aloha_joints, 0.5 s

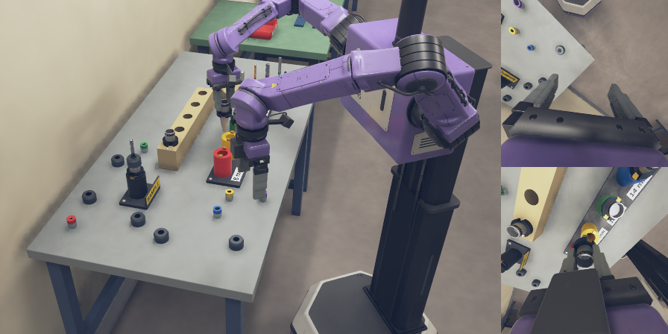R joints 142 83 30 119 -60 -96 143, 416 -378 202, 1 0 -100, -99 -17 -1, 32. L joints 144 20 33 97 -16 -76 58, 514 156 321, 0 0 -100, 0 100 0, 94. Torso joints 827. Base. Camera 869 1127 1125, -27 -75 -60, -94 33 1
[2.515, 0.345, 0.567, 1.685, -0.277, -1.327, 1.016, 1.00, 2.479, 1.452, 0.529, 2.080, -1.054, -1.677, 2.487, 0.34, 0.827, 0.000, 0.000, 0.000]

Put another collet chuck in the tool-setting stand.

[2.519, 0.348, 0.566, 1.691, -0.280, -1.323, 1.016, 1.00, 2.371, 1.422, 0.449, 2.119, -1.230, -1.467, 2.601, 0.23, 0.827, 0.000, 0.000, 0.000]
